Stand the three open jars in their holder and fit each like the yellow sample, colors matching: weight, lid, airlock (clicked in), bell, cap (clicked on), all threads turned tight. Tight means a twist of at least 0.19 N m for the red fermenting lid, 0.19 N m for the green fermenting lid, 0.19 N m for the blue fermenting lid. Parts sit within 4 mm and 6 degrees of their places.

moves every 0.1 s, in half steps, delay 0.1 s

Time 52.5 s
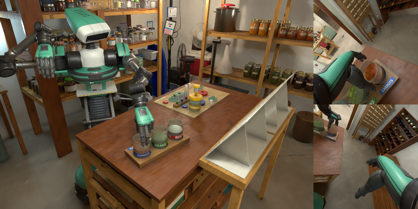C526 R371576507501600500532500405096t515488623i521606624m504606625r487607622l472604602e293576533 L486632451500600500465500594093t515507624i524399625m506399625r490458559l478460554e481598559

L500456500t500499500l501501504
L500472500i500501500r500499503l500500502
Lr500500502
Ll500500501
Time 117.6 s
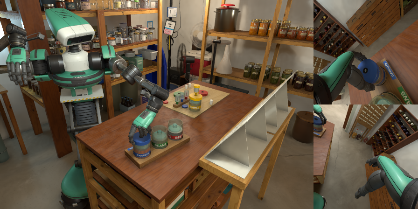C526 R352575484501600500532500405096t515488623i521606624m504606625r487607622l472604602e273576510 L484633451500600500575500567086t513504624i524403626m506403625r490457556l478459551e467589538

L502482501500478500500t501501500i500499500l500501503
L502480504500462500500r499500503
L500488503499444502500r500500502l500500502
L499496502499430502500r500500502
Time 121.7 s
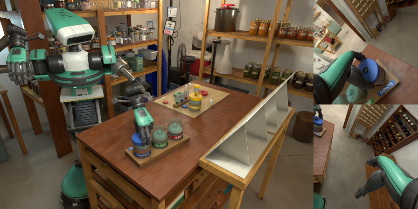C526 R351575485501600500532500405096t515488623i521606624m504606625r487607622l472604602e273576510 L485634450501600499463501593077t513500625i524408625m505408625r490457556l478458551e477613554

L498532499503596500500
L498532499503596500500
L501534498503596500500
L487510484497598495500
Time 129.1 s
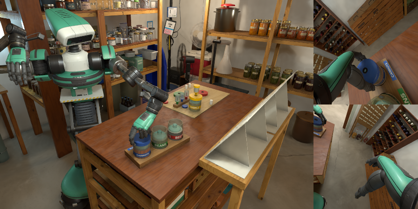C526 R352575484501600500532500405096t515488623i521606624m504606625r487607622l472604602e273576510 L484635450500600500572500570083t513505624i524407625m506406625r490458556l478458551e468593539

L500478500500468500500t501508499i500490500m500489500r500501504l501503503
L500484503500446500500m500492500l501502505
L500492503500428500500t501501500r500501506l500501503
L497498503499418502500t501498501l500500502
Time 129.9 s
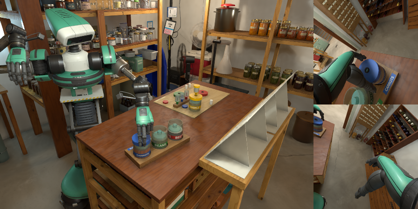C526 R352575484501600500532500405096t515488623i521606624m504606625r487607622l472604602e273576510 L485633451501600500476500597096t515510624i523397625m506396625r490460565l478461557e478611555

L500500500500392503500l501500502
L500502500500402500500t500494501i500503500m500505500e460486454
L498514499501430498500t500493501i500503500m500505500l500500501
L500518500503458500500i500502500m500505500
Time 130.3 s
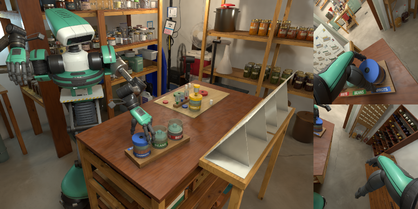C526 R351575484501600500532500405096t515488623i521606624m504606625r487607622l472604602e273576510 L485633451500600499416500555093t515507624i523401626m506398625r490460566l479461559e472611548

L499512502503482500500t500496500i500494498m500505500
Lt500496500m500505500
Lm500505500
Lt500501500m500505500
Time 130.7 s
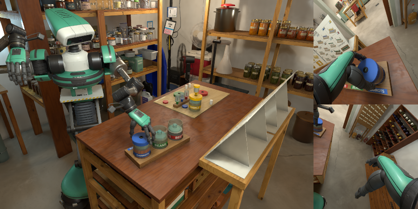C526 R351575484501600500532500405096t515488623i521606624m504606625r487607622l472604602e273576510 L485635451501600499410501544085t516501625i524399626m506404625r490460566l479461559e468611545

Lt500486501i500505501m500507500r500500499
Lt501465499i499515503m500516499r500500497l500500498
Lt503447491i499524503m500524497l501500497
Lt503448491m500525497r500500497
Lt503448490i498523502m500525496r500500497l501499497
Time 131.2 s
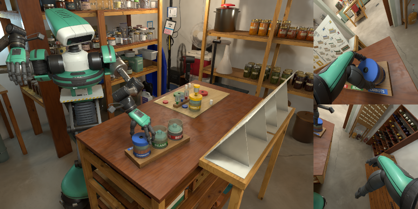C526 R351575484501600500532500405096t515488623i521606624m504606625r487607622l472604602e273576510 L485635451501600499410501544080t515499625i524402627m506407625r490460564l478461558e468610545

Lr500500497
Li497522502r500500497l500499498
Lr500500497l500500498
L500508503
L500516503t504448490r500499497l500499498
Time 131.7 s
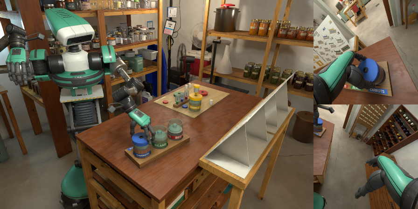C526 R351575484501600500532500405096t515488623i521606624m504606625r487607622l472604602e273576510 L485635451501600499410502544079t515499625i524403627m506407625r490460559l479460554e468611545

L500524503
L500528503
L500532503r500499499l500499499
L500534503
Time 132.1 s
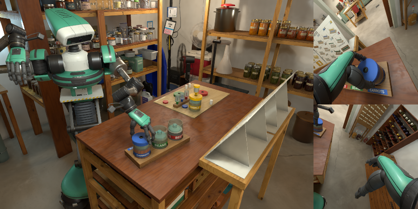C526 R351575485501600500532500405096t515488623i521606624m504606625r487607622l472604602e273576510 L485635451502600498410502544079t515499625i524402627m506407625r490459557l478459552e468611545

L500536503506516502500
L500536503506554502500t503448490i498523502r500499499
L500534503506588502500
L500532503506602502500
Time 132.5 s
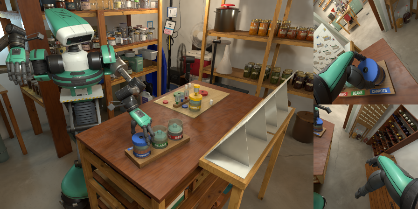C526 R351575485501600500532500405096t515488623i521606624m504606625r487607622l472604602e273576510 L485635451501600498425503566079t515499625i524402627m506407625r490458556l478458551e471612549

L500532503507604501500
L499534502506604499500
L503502497500482500500
hold
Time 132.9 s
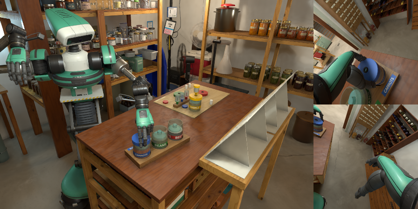C526 R351575485501600500532500405096t515488623i521606624m504606625r487607622l472604602e273576510 L485635451500600499480501598079t517499625i524402627m505407625r490458556l478458551e478613556

hold
R501500498 L501504498t507447490i497520502r499499500
hold
L503506500
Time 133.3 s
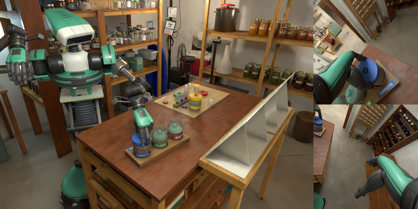C526 R351575484501600500532500405096t515488623i521606624m504606625r487607622l472604602e273576510 L485635450501600498456502590079t513500624i525404627m506408625r490457556l478458551e477613555

L501512498t508447490m499524496
L501520498
L503528500
L503534500t509446490i497520502m500523496
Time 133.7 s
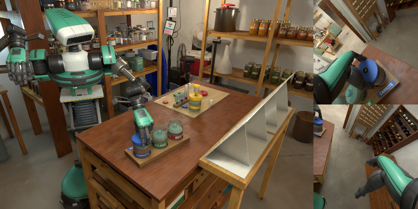C526 R351575485501600500532500405096t515488623i521606624m504606625r487607622l472604602e273576510 L485635450501600497456503590079t514501624i525404627m506408625r490457556l478458551e477614555

L503538500504500501500t504447491i498521502
L503542500
L503542500504506501500
L503542500506514499500
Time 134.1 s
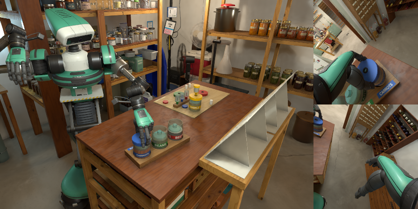C526 R351575485501600500532500405096t515488623i521606624m504606625r487607622l472604602e273576510 L485635450501600496457504590079t514500624i524404627m505408625r490457556l478458551e477614555

L503542500506518499500
L501540498504520501500
L500542500504516501500
L502504494500498500500t500446490
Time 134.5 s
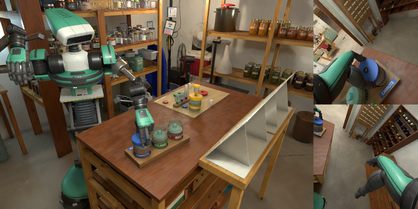C526 R351575485501600500532500405096t515488623i521606624m504606625r487607622l472604602e273576510 L486635450500600497467503594079t520501625i522404627m504409625r490457556l478458551e478614556

R503502493
hold
hold
hold
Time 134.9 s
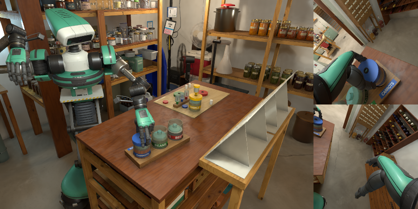C526 R351576484501600500532500405096t515488623i521606624m504606625r487607622l472604602e273576510 L486635450500600497464503593079t518502624i524406627m505410626r490457556l478458551e478614556

L500504497t502458496i498514501m501516497
L500500497500500500500t500486501i499504501m500506500
Lt500501500i500499500m500499500
L498500499t500501500i501498500
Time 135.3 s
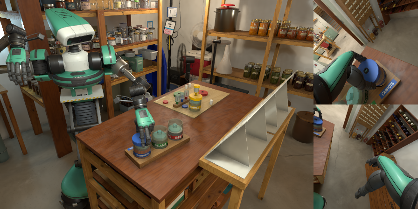C526 R351576484501600500532500405096t515488623i521606624m504606625r487607622l472604602e273576510 L486635450500600497464503593081t518503624i523406628m504410626r490457556l478458551e478614556

Lt500501500m500498499
L498496499m500498500
L500480500503500500500t500504500i500497499m500493500r500501501l500501501
L501462506t499502500i500494498m501493500r500501502
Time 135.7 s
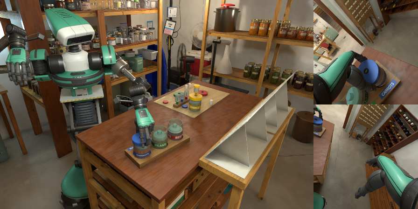C526 R351576484501600500532500405096t515488623i521606624m504606625r487607622l472604602e273576510 L486635449500600497464503593085t517506624i524405628m504407625r490457556l478458551e478614556

L508450525503502500500t499505499i500492498m501490500r501503503l501503503
L518450551503504500500t498502500i500491498m501493500r500501505l501503503
L528464577503504500500i500492498l501501505
L532486593503506500500r500500503
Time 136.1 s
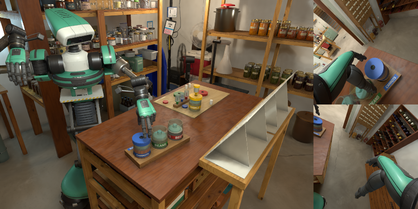C526 R351576484501600500532500405096t515488623i521606624m504606625r487607622l472604602e273576510 L488624457500600498466502594096t516511623i524399626m505396626r490460560l478461554e481611558

L536498601502506501500i500497499m501500500r500500502
L535502603502506501500r500500502l500500502
L535504603502508501500i500501500r500500502
L535504603502508501500r500500502l500500502e536478611
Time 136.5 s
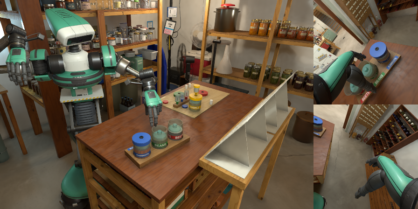C526 R352576484501600500532500405096t515488623i521606624m504606625r487607622l472604602e273576510 L496624479500600499470501595096t515510624i524395624m506396626r490459564l478461558e490613577

L535504603503506500500r500500502
L535504600502506501500
L527504581502506501500e516426604
L518502561e507440578
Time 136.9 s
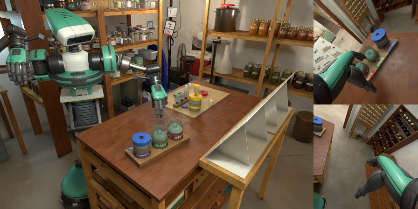C526 R352576484501600500532500405096t515488623i521606624m504606625r487607622l472604602e273576510 L503625501500600499474501596096t515510624i524396625m506396626r490459566l478461560e497605603

L515502551502504501500e493494553
L519504556502506501500e480552538
L529504578
L537504597501504498500
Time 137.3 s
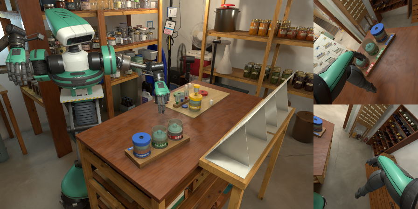C526 R351576484501600500532500405096t515488623i521606624m504606625r487607622l472604602e273576510 L507626513500600499477501597096t515510624i524396625m506396626r490459566l478461560e495603616

L538504606501506498500
L538506606503506500500
L536506604503506500500
L535506600503506500500e462524541
